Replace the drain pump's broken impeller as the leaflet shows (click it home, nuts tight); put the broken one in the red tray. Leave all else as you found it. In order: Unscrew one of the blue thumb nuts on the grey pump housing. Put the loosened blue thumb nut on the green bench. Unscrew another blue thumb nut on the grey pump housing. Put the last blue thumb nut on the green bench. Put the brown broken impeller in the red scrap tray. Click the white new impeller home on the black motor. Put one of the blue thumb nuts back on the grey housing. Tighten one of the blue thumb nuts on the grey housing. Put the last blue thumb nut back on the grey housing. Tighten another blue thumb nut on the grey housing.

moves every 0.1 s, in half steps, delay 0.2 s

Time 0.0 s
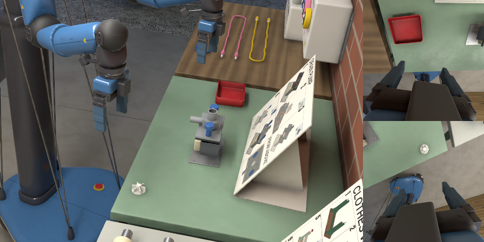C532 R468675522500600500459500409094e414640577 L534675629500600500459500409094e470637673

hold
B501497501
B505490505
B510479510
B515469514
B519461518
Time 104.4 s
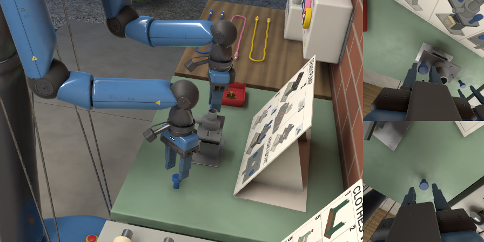C532 R512706512500600500565500424044e432641511 L538688570501600500518500402033e467639604

L500500500498384499500
L500498500498384499500
L499498502500382500500
L500500500500384500500
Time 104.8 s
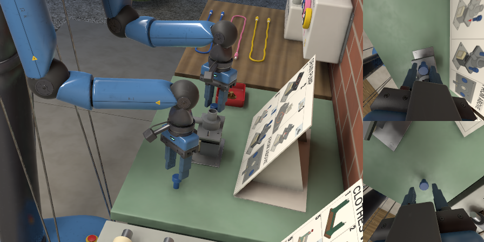C532 R512706512500600500565500424044e432641511 L539689570501600500588500452033e467639604

L500500500500384500500
L500500500500384500500
L500500500500392500500
L500498500500432500500
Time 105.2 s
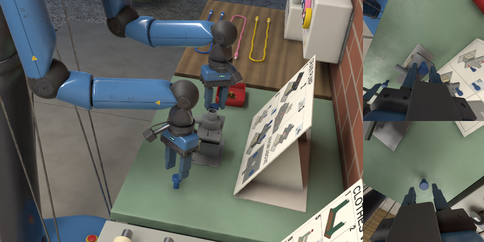C532 R512706512500600500565500424044e432641511 L538689570500600500592500539033e467639604

hold
hold
hold
L500500500500504500483
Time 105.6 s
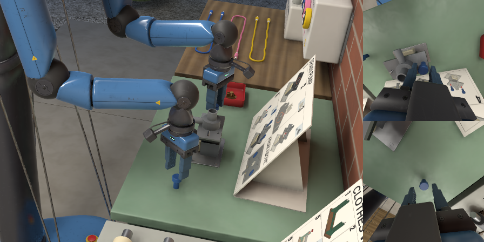C532 R512706512500600500565500424044e432641511 L539688570500600500560500580033e467639604

L500500500500514500500
L500500500500556500500
L498500499500596500500
L500500500500614500500
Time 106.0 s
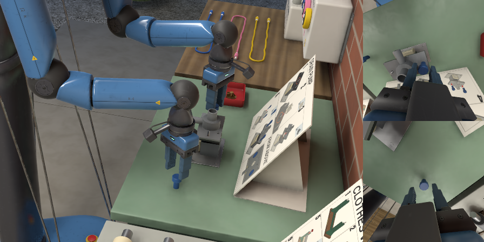C532 R512706512500600500565500424044e432641511 L539689570500600500564500577030e467639604

L500500500500616500500
L500500500500616500500
L500500500500616500500
L500500500500618500500
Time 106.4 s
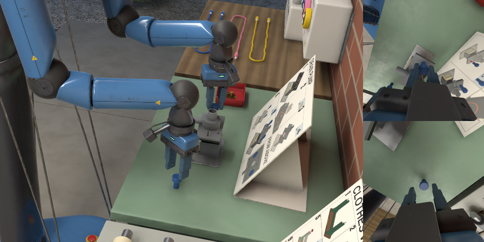C532 R512706512500600500565500424044e432641511 L539689570500600500600500507024e467639604

L498500499500618500500
L498500499500616500500
L498500499500616500500
L497500501500616500500
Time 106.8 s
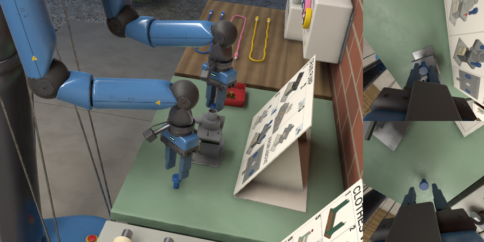C532 R512706512500600500565500424044e432641511 L539689570501600500567500426024e467639604

L497500501500618500500
L497500501500618500500
L497500501499616502500
L497500501502616501500
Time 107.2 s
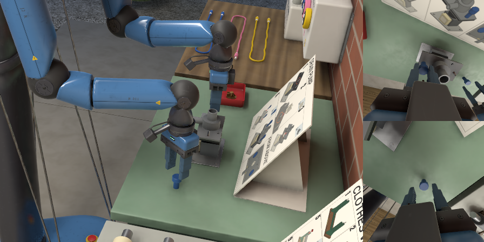C532 R512706512500600500565500424044e432641511 L539689570501600500484500401024e466640604

L497500501502616501500
L497500501500616500500
L497500501500618500500
L499500502502618501500
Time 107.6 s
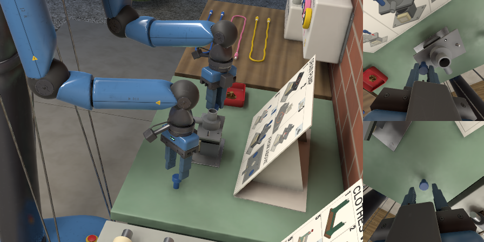C532 R512706512500600500565500424044e432641511 L539689570500600500413500451024e467639604

L499500502502616501500
L499500502500616500500
L499500502500616500500
L499500502500616500500
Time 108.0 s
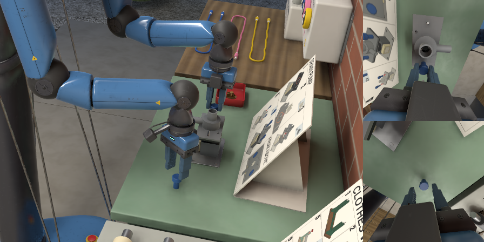C532 R512706512500600500565500424044e432641511 L539689570500600500408500538024e467639604

L499500502500618500500
L499500502500616500500
L499500502500608500500
L499500502500566500500
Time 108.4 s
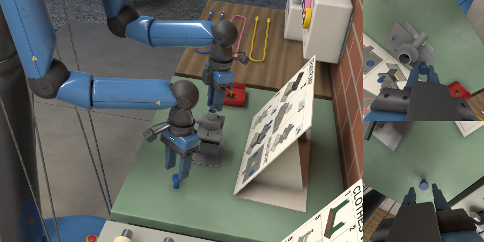C532 R512706512500600500565500424044e432641511 L539689570500600500472500596024e467639604

L499500502500522500500
hold
hold
L499500502500496500510
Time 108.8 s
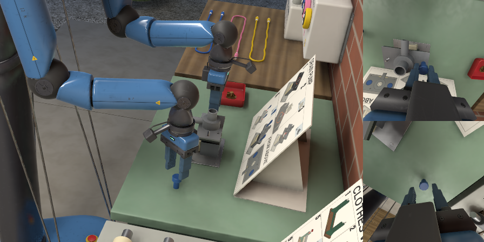C532 R512706512500600500565500424044e432641511 L539689570500600500524500597024e467639604

L499500502500484500509
L499500502500444500500
L499500502502404501500
L500500500502386501500
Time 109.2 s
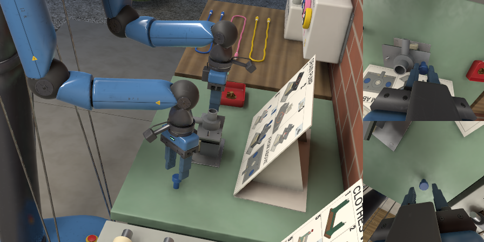C532 R512706512500600500565500424044e432641511 L539689570500600500513500599024e467639604

L501498498500384500500
L500498500500384500500
L500500500500382500500
L498500499500382500500
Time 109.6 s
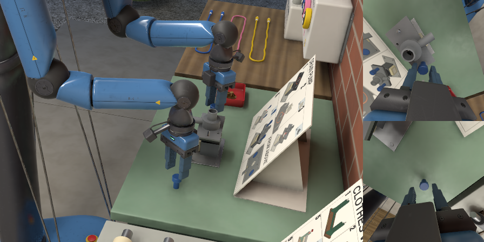C532 R512706512500600500565500424044e432641511 L538689570499600500434499575033e467639604

L498498499500384500500
L500498500500384500500
L500500500500384500500
L500500500500384500500
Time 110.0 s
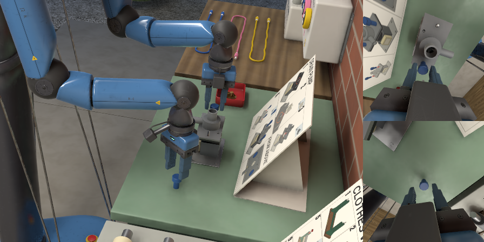C532 R512706512500600500565500424044e432641511 L538689570500600500400500494033e467639604

L500500500500382500500
L500500500500384500500
L500500500500384500500
L500498500500384500500
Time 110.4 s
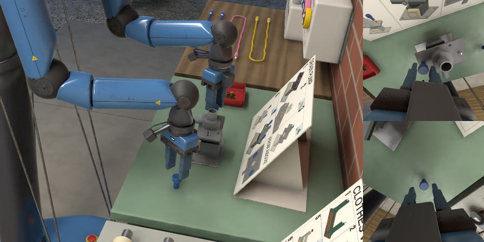C532 R512706512500600500565500424044e432641511 L538689570500600499443500418033e467639604

L500498500500384500500
L500500500500384500500
L500500500500382500500
L500500500500384500500
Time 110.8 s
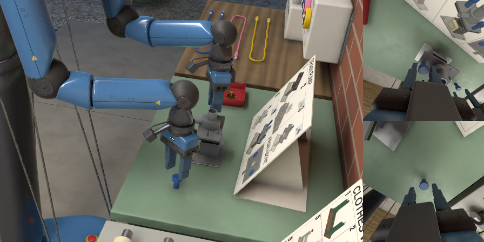C532 R512706512500600500565500424044e432641511 L539689570500600500528500404033e467640604

L500500500500384500500
L500498500500384500500
L499498502500382500500
L499500502500382500500
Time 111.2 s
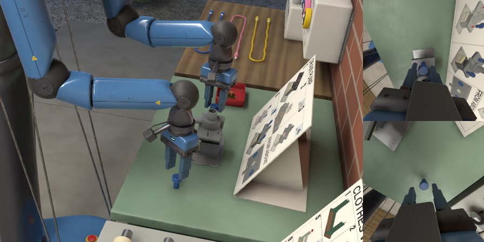C532 R512706512500600500565500424044e432641511 L539689570500600500593500462033e467639604

L500500500500384500500
L500500500500384500500
L498500499500392500500
L498500499501434498500
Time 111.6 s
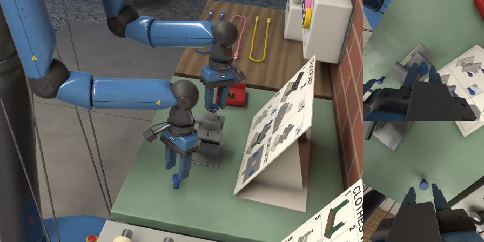C532 R512706512500600500565500424044e432641511 L539689570500600500587500549033e467639604

L500498500501478498500
L500498500500496500500
hold
L500500500500502500483
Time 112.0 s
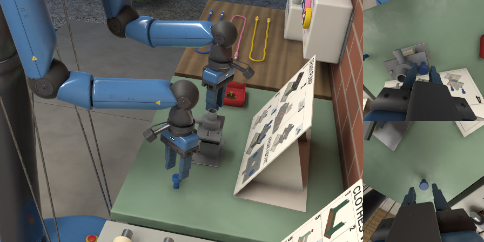C532 R512706512500600500565500424044e432641511 L538689570500600501560499580033e467639604

L500500500500504500500
L500500500500516500500
L500500500500556500500
L499500502500596500500
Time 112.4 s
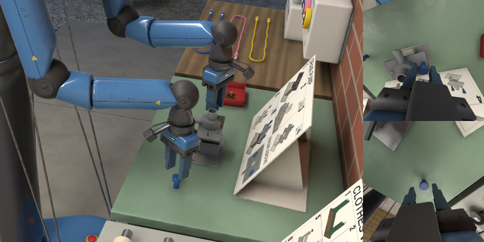C532 R512706512500600500565500424044e432641511 L539689570500600501562500578033e467639604

L499500502500612500500
L500498500500616500500
L500498500500616500500
L500500500500616500500
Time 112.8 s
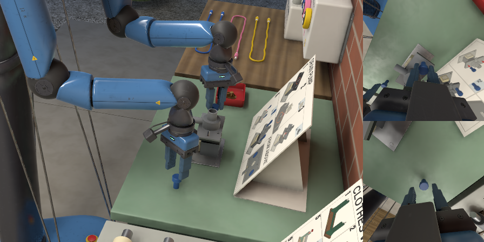C532 R512706512500600500565500424044e432641511 L539689570501600500598499518025e467639604

L500500500500618500500
L500500500500618500500
L500500500500616500500
L499498502500616500500
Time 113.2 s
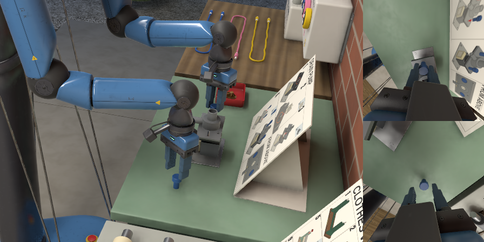C532 R512706512500600500565500424044e432641511 L539689570501600500582499443025e467640604

L499498502500616500500
L499500502500616500500
L497500501500618500500
L497500501500618500500
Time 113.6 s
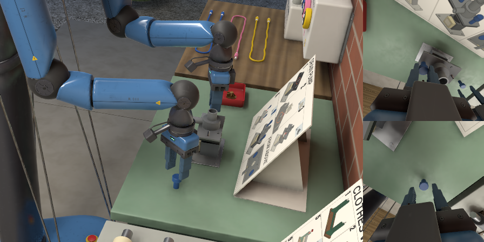C532 R512706512500600500565500424044e432641511 L539689570500600499495499400025e466640604

L499500502502616501500
L499498502502616501500
L499498502500616500500
L499498502500618500500
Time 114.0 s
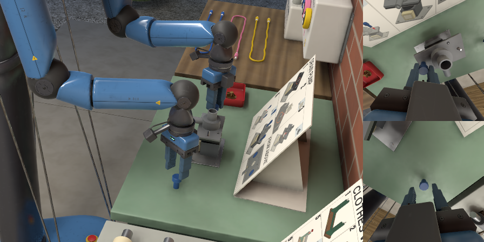C532 R512706512500600500565500424044e432641511 L539689570500600499419499441025e467639604

L499500502500618500500
L499500502500616500500
L499498502500616500500
L499498502500618500500
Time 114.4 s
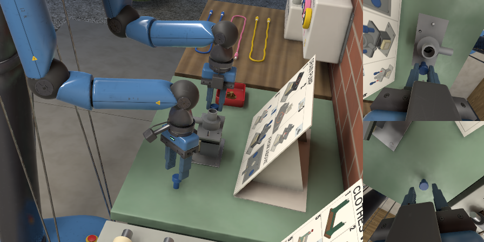C532 R512706512500600500565500424044e432641511 L539689570499600500404499527025e467639604

L499498502500618500500
L499498502500616500500
L499500502500616500500
L499500502500608500500
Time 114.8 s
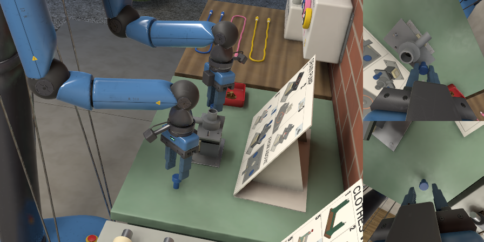C532 R512706512500600500565500424044e432641511 L539689570499600500462499592025e467639604

L499498502500566500500
L499498502500522500500
L499498502500504500500
hold
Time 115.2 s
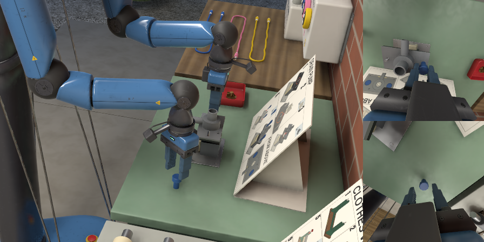C532 R512706512500600500565500424044e432641511 L539689570500600501523499597025e467639604

hold
R502508501 L499498502500496500510
R502518501 L499498502500484500508
R502522501 L499498502500444500500
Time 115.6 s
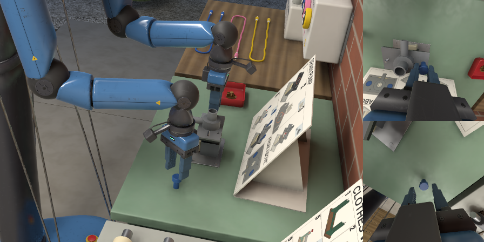C532 R512706512500600500565500424044e432641511 L539689570500600501524499597025e467639604

R500522500 L499498502500402500500
R500514500 L500500500500386500500
L498500499500384500500
R500500500 L498500499500384500500
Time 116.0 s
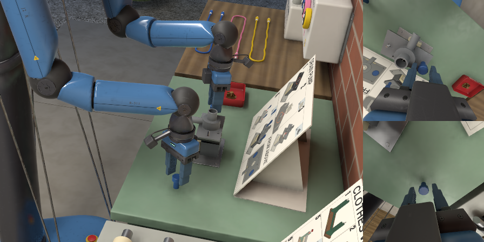C532 R513711512500600500565500424044e433641511 L538689570499600500472499596032e467639604

L500500500500384500500
L500500500500384500500
L500498500500382500500
L500498500500382500500
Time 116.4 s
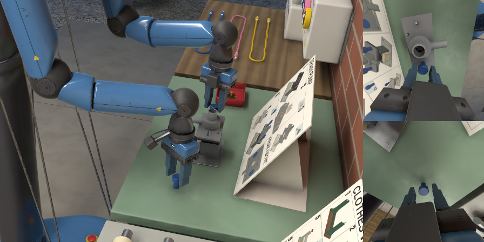C532 R513712512500600500565500424044e434641511 L538689570499600500408500538033e467639604

L500500500500384500500
L500500500500384500500
L500500500500384500500
L500500500500384500500
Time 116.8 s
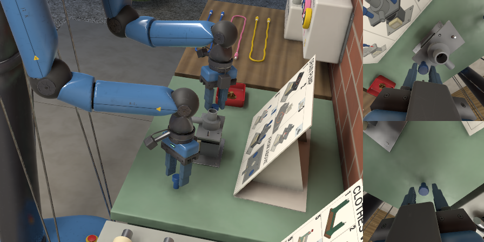C532 R513712512500600500565500424044e434641511 L538689570500600499413500451033e467639604

L500498500500384500500
L500498500500382500500
L500500500500382500500
L500500500500384500500
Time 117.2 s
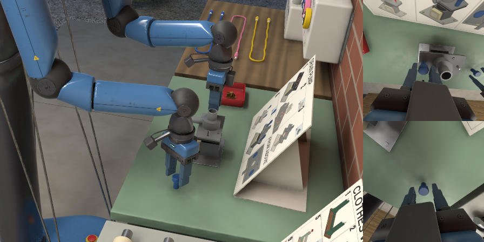C532 R513712512500600500565500424044e434641511 L539689570500600500484500401033e467640604

L500500500500384500500
L498500499500384500500
L498498499500384500500
L500498500500384500500
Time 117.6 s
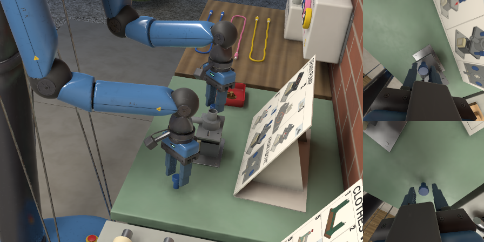C532 R513712512500600500565500424044e434641511 L539689570500600500567500426033e467639604

L500500500500384500500
L499500502500382500500
L499500502500382500500
L500500500500384500500
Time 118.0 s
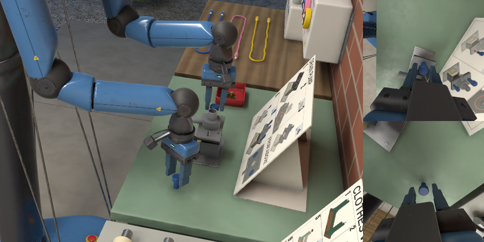C532 R513712512500600500565500424044e434641511 L538689570500600500600500507033e467639604

L500498500501392498500
L500498500501434498500
L498500499500478500500
hold
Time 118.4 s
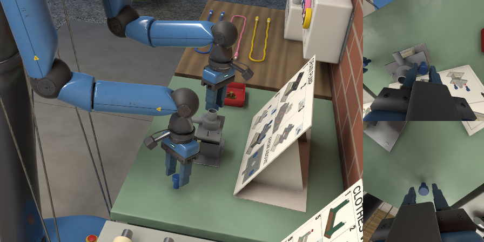C532 R513712512500600500565500424044e434641511 L539689570500600501563499578033e467639604

hold
R500500500500500500460 L502500501500504500484
R500500500500500500460 L502500501500516500500
R500500500500500500460 L500498500500556500500
